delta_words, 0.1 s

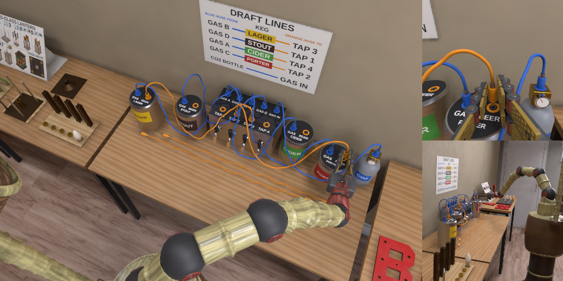R 459 1210 666, 34 14 93, 94 -2 -34, 17. Base. Camera 2242, -5 85 53, 100 6 0

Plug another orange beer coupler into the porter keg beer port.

R right 1 down 5 tipaway 1 tipright 1 close 17 B500500500
